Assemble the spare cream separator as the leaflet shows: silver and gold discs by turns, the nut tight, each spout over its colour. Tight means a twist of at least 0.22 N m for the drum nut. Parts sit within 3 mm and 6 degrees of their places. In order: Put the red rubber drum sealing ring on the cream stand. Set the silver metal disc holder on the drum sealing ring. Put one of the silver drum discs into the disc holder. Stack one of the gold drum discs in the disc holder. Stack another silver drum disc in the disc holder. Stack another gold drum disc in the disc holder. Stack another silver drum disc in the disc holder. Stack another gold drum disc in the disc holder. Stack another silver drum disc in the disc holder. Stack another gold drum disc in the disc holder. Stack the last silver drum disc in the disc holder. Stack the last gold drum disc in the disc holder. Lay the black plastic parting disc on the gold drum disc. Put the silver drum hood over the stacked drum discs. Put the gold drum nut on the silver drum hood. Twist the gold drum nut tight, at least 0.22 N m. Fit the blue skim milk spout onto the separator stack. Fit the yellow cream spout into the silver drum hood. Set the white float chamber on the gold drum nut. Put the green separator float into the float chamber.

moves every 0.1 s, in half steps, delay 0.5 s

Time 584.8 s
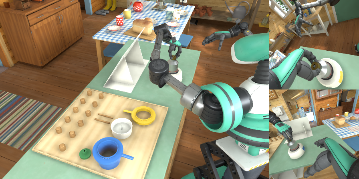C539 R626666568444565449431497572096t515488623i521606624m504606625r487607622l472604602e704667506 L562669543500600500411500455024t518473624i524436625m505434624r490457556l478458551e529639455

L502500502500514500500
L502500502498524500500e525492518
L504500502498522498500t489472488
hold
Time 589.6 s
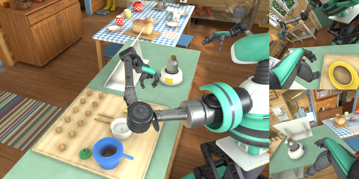C539 R626666568444565449431497572096t515488623i521606624m504606625r487607622l472604602e704667506 L518670466500600500405500469040t515481624i524426625m506426625r490460566l479461559e506644386

L441508398498496500500e531506450
L441510396498496500500
L441510396498496500500
L441510398498496500500e526482468
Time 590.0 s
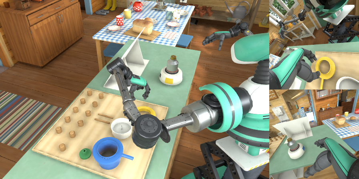C539 R626666568444565449431497572096t515488623i521606624m504606625r487607622l472604602e704667506 L505672445500600500406500466040t515481624i524426625m506426625r490460566l479461559e512643369

L441508398498494500500e524464474
L441508396e523452480
L443508398498496500500e515448491
L446506403e508450501
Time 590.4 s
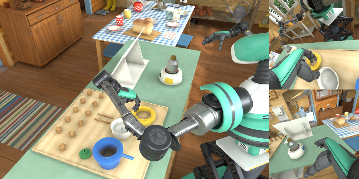C539 R626666568444565449431497572096t515488623i521606624m504606625r487607622l472604602e704667506 L493674424500600500407500463040t515481624i524426625m506426625r490460566l479461559e518644357

L450508413498496502500e503460508
L466516442e499470510
L482522471
L495518490
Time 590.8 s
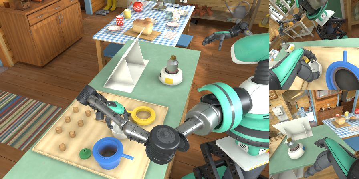C539 R626666568444565449431497572096t515488623i521606624m504606625r487607622l472604602e704667506 L481676403501600500408500460040t515481624i524426625m506426625r490460566l479461559e523639352

hold
L500500500
hold
Li500499500
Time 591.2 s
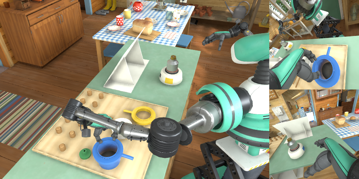C539 R626666568444565449431497572096t515488623i521606624m504606625r487607622l472604602e704667506 L472679389500600500409500458040t515481624i524426625m506426625r490460566l479461559e524630353

Lt500507501i500490500m500496500r500500501
Lt499524500i499476497m500481499r500500513l501501506
Lt499539494i498459490m499461493r497476542l499494528
Lt500546483i497455482m498455486r495436545l494461545
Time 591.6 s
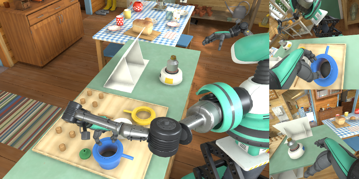C539 R626666568444565449431497572096t515488623i521606624m504606625r487607622l472604602e704667506 L472680388500600499409500458040t515481624i524426625m506426625r490460566l479461559e524630353

Lt501531485i498469485m498463485r495412522l490421523
Lt500517488i499485490m499480489r500434498l491425499
Lt500507494l497456482
Lt500503496r502491494l501487489
L500502498l500493492
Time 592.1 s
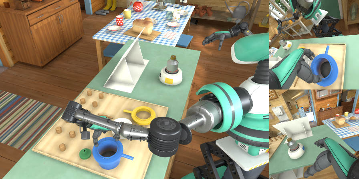C539 R626666568444565449431497572096t515488623i521606624m504606625r487607622l472604602e704667506 L472680388500600499409499458084t514503624i523402623m506407624r490458584l479462569e524630353

L502514496
L502526494
L503536492
L503542490
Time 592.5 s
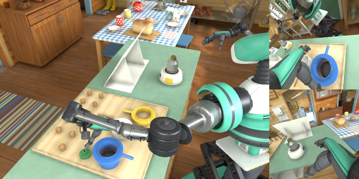C539 R626666568444565449431497572096t515488623i521606624m504606625r487607622l472604602e704667506 L472680388500600499409499458096t514535608i521371607m504370609r486373607l469382591e524630353

L503544490
L502542494
L502534498
L500524500
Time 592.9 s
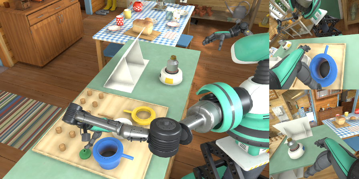C539 R626666568444565449431497572096t515488623i521606624m504606625r487607622l472604602e704667506 L472683387500600499409500458096t515536606i521370607m504370608r487369604l469375583e524630353

L500512500
hold
hold
hold
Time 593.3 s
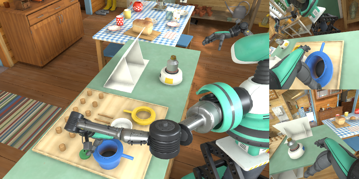C539 R626666568444565449431497572096t515488623i521606624m504606625r487607622l472604602e704667506 L472692386500600499409500458096t515536606i521370607m504370608r487369604l469375583e524632352

Lt500495505i500505504m500505504r500505505l502504505
hold
Li500504504m500505504l502504505
Lt500497503i500503503m500505504r500505504l501505505
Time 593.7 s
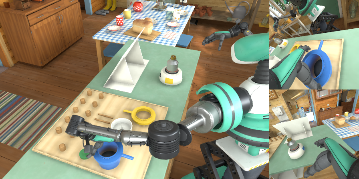C539 R626666568444565449431497572096t515488623i521606624m504606625r487607622l472604602e704667506 L472695386500600499409500458096t515536606i521370607m504370608r487369604l469375583e524632352

Li500503503m500505504r500505504l501505505
Lt500497502i500505504m500505504r500505504l501504504
Lt500497502i500505504m500505504r500505504l500503503
Lt500497502i500505504m500505504r500506504l500504504
Lt500500501i500501500m500503502r500506504l500505504
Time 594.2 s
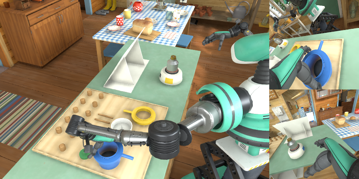C539 R626666568444565449431497572096t515488623i521606624m504606625r487607622l472604602e704667506 L472695386500600499409499458096t515532610i521375610m504374612r487374609l470378588e524632352

Lt500495503i500504502m500502500
Lt501485507i499509503m500504500l500501501
Lt501477509i499513505m500506501
Lr500504501
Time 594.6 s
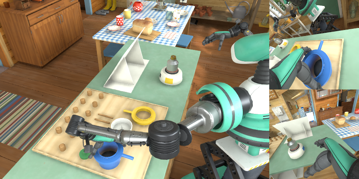C539 R626666568444565449431497572096t515488623i521606624m504606625r487607622l472604602e704667506 L472695386500600499409499458096t515529613i521379615m504380617r487380614l472384593e524632352

Lt500476507i499515506m500510503r501506502l500503502
Lt499477507l500504503
Lm500511504l500503502
Lt497479507i499517507r501506502
L500498500
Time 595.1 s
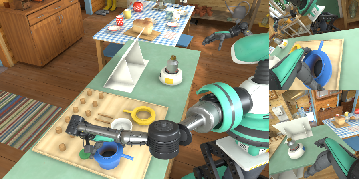C539 R626666568444565449431497572096t515488623i521606624m504606625r487607622l472604602e704667506 L472695386500600499409499458096t516525616i521382616m504382618r487385617l472388597e524632352

L500490500
L500478500t497479506m501511502r501506502
L500466500
L500464500
L500468498
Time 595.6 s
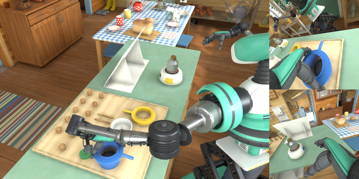C539 R626666568444565449431497572096t515488623i521606624m504606625r487607622l472604602e704667506 L472695386500600499409499458096t516523617i521382616m504382619r487385617l472392600e524632352

L500480498t497481506r501507503
L500490500
hold
Lt497481506m502511503r501509503
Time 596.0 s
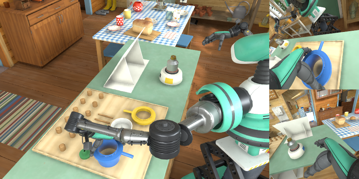C539 R626666568444565449431497572096t515488623i521606624m504606625r487607622l472604602e704667506 L472690386500600499409499458096t516523617i521382617m504383619r487386617l472392600e524632352

hold
hold
Le500512496
Le500522494
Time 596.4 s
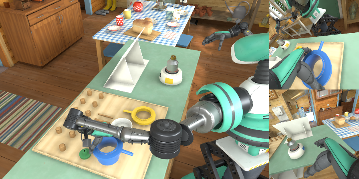C539 R626666568444565449431497572096t515488623i521606624m504606625r487607622l472604602e704667506 L472687386500600499409499458096t515524617i521382617m504383619r487386618l472392600e525631352

Lt496482506r501509503e500524494
L507494508500498500500
L511484519500494500500
L520478535500488500500
L527476550500486500500e513486491
L536474566500482500500
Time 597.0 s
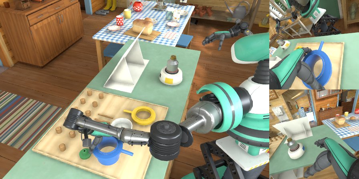C539 R626666568444565449431497572096t515488623i521606624m504606625r487607622l472604602e704667506 L472687386500600499409499458096t515524617i522382617m504383619r487386618l472392600e525633351

L545472579500476498500
L552470589500472498500t497482505i499515505m501509502r500510503
L554472597500472500500e509504491
L555472599500472500500
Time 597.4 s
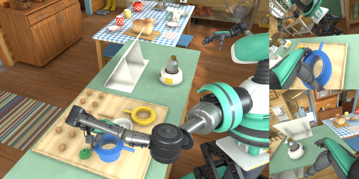C539 R626666568444565449431497572096t515488623i521606624m504606625r487607622l472604602e704667506 L474685389500600499411499454096t515525617i522383617m504383620r487387618l472392600e526634350

L555474601502470498500
L557474600502470498500
L557474600502470500500
L557472600502470500500
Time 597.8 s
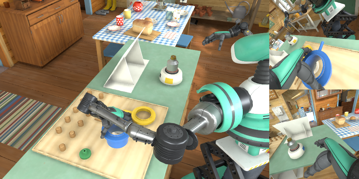C539 R626666568444565449431497572096t515488623i521606624m504606625r487607622l472604602e704667506 L483679405501600498419499441096t514524617i522383617m504383620r487387618l472392600e529631348

L555472601502470500500t496484505m501511503r501511504
L555474603502472498500
L555476603502470498500
L557474600502470500500t496485505i498516506r501513504
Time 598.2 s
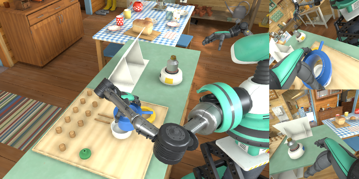C539 R626666568444565449431497572096t515488623i521606624m504606625r487607622l472604602e704667506 L495674425501600497433499425096t515523617i522382617m504383619r487386618l472392600e529632348

L557472600502470500500
L555472603502470500500
L555474603502470498500
L557476602500472498500
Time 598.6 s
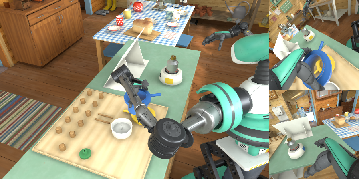C539 R626666568444565449431497572096t515488623i521606624m504606625r487607622l472604602e704667506 L507669445502600497450499413096t515524617i522383617m504383620r487386618l472392600e525630352

L557476602500472500500
L555474603502470500500t495484505m502509502r502511503e461596663
L555472603504468500500
L557470602502470500500
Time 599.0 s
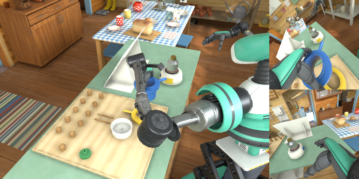C539 R626666568444565449431497572096t515488623i521606624m504606625r487607622l472604602e704667506 L518663466503600497470499405096t516524617i521383617m504384620r487387619l472392600e516632363

L559472600500470500500
L559472600500472502500
L557474600502472502500i499515505r501512504
L557474600502470500500
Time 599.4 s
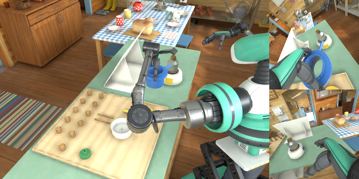C539 R626666568444565449431497572096t515488623i521606624m504606625r487607622l472604602e704667506 L530659486506600498490498401096t516524617i521383618m504384620r487387619l472392600e505649391

L557476600502470500500
L557480600502470500500
L555488599502472502500m501509502r501511503
L550496591502474502500
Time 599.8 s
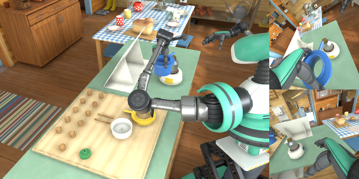C539 R626666568444565449431497572096t515488623i521606624m504606625r487607622l472604602e704667506 L540654504507600499509498400096t515524617i521383618m505384620r487387619l472392600e508654422

L543502577502476502500
L529520552502484500500e538490536
L514540525502492500500e511510509
L503554508e494526494
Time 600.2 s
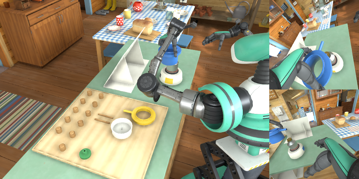C539 R626666568444565449431497572096t515488623i521606624m504606625r487607622l472604602e704667506 L552649525507600500529498404096t515524617i522384618m505384620r487387619l472392600e520649445

L498558500r502512504
L500558500
L500556500
L500554500r501511503
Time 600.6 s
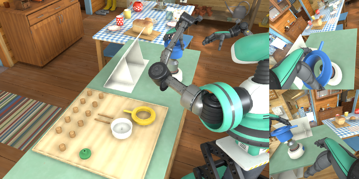C539 R626666569444565449431497572096t515488623i521606624m504606625r487607622l472604602e704667506 L562648542507600502545498411096t515524617i522384618m505384620r487387619l472392600e532645457

L500552498
L500542498
L500532498
L500516498
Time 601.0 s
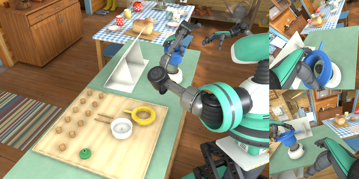C539 R626666568444565449431497572096t515488623i521606624m504606625r487607622l472604602e704667506 L563661544507600503547499412096t515524617i522384618m505384620r488387619l472392600e530651456

L502506498
hold
hold
L500498500
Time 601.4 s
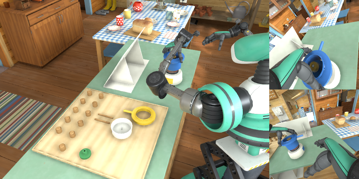C539 R626666568444565449431497572096t515488623i521606624m504606625r487607622l472604602e704667506 L563672544507600503547499412096t515524617i522384618m505384620r487387619l472392600e529657454

hold
hold
L500498500500502502500
L500500500498504504500
L500504500498504506500
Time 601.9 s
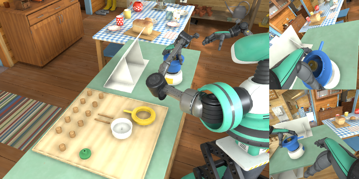C539 R626666568444565449431497572096t515488623i521606624m504606625r487607622l472604602e704667506 L563674544507600503547499412096t515524617i522384618m505384620r487387619l472392600e529658453

L498510500499506508500i498514505r502512504
L498514498
L500516498
L502514498r501511503
L500512500
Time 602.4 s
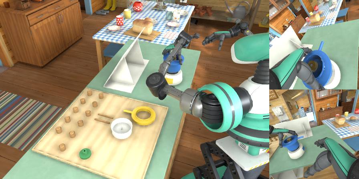C539 R626666568444565449431497572096t515488623i521606624m504606625r487607622l472604602e704667506 L563674544506600502546499411096t515524617i522384618m505384620r487387619l472392600e529658453

L500508500
hold
hold
L500502500
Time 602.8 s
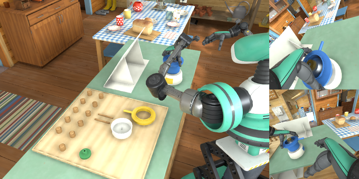C539 R626666568444565449431497572096t515488623i521606624m504606625r487607622l472604602e704667506 L563677544503600501544500410096t515524617i522384618m505384620r488387619l472392600e529659453

L500504500
hold
Lt496485505i498515505r502512504
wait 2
L500502498
L500500498r502511503
L498500498
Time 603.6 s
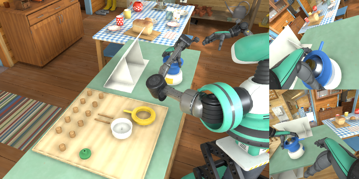C539 R626666568444565449431497572096t515488623i521606624m504606625r487607622l472604602e704667506 L563679544503600502544500410096t515525617i522384618m505384620r487387619l472392600e529660453

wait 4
Lt501487505i498511504m500507502r501509503
Lt498496502i499504502m500502501r500503501
Lt499500500i500499500m500499500r500499500
Lt501501499i500499499m500499499r500498499l500498499
Lt499502498i500499498m500498498r500498499l500497498
Lt503503497i500499498m500498497r501498498l500497498
Lt498505496i500495495m500494494r501494495l500495496
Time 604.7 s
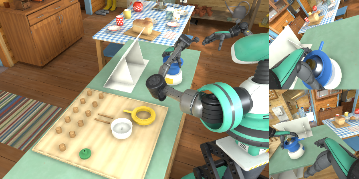C539 R626666568444565449431497572096t515488623i521606624m504606625r487607622l472604602e704667506 L562679544503600501544500410096t516525617i522384618m504384620r488387619l472392600e528660453

Lt496508491i500489491m500491492r500485487l498487487
Lt497507493m500490492r500488490
Li499494496r500493494
Lr500497497l499495494
